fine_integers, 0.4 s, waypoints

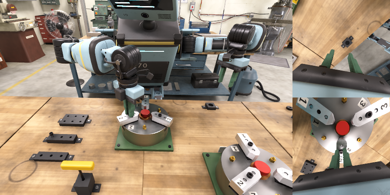R 566 -95 125, 0 0 -100, 74 68 0, 11. L 410 345 171, 0 0 -100, -90 -44 0, 44. Base. Camera 1016 -58 480, -84 5 -54, 5 100 2
56607,-9483,12492,12603,28767,-15,1147,41003,34506,17059,-26654,16576,-22,4375,0,0,0

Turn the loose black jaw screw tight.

56596,-9385,12488,23117,21266,-49,2646,40992,34498,17094,-26655,16579,-32,4375,-5,21,0
